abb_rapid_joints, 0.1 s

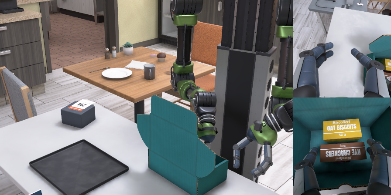R joints -41 -9 113 -7 -53 133, 480 5 58, 60 -23 -76, -29 -95 6, 124, tips 0 -71 146, 12 69 147, -12 71 146. L joints 19 7 114 57 -97 63, 601 248 178, 71 -14 -69, -19 -98 0, 44, tips 0 31 145, 12 -30 147, -12 -30 147. Torso joints 639. Base. Camera 1557 489 825, -78 -48 -40, -52 85 -1
T_ROB_R: MoveAbsJ [-40.8,-8.8,113.2,-6.8,-53.1,133.2], vmax, fine, tool0;
T_ROB_R: g_MoveTo 123.7;
T_ROB_R: Set_thumb [0.0,-71.1,145.6];
T_ROB_R: Set_index [11.5,68.6,147.5];
T_ROB_R: Set_middle [-11.5,70.9,146.0];
T_ROB_L: MoveAbsJ [18.6,6.7,113.9,56.9,-97.3,63.3], vmax, fine, tool0;
T_ROB_L: g_MoveTo 43.9;
T_ROB_L: Set_thumb [0.0,31.1,145.3];
T_ROB_L: Set_index [11.5,-30.1,146.6];
T_ROB_L: Set_middle [-11.5,-29.7,147.0];
Set_torso [638.5];
Set_base [0.0,0.0,0.0];

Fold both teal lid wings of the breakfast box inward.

T_ROB_R: MoveAbsJ [-40.8,-8.8,113.3,-6.8,-53.2,133.1], vmax, fine, tool0;
T_ROB_R: g_MoveTo 124.5;
T_ROB_R: Set_thumb [0.0,-71.5,145.7];
T_ROB_R: Set_index [11.5,69.9,146.5];
T_ROB_R: Set_middle [-11.5,70.6,146.9];
T_ROB_L: g_MoveTo 44.3;
T_ROB_L: Set_thumb [0.0,31.0,145.3];
T_ROB_L: Set_index [11.5,-30.2,146.5];
T_ROB_L: Set_middle [-11.5,-29.8,147.0];
Set_base [0.0,0.2,0.0];
